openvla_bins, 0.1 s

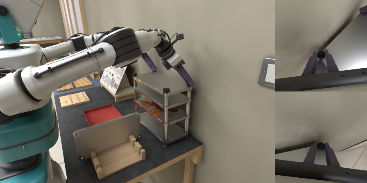R 244 -44 769, 65 67 37, 13 38 -92, 28. L 102 -140 1015, 60 77 20, -18 38 -91, 28. Base. Camera 582, -5 -92 -38

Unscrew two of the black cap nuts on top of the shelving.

128 128 128 127 99 116 0 128 128 128 127 99 117 0 128 128 128
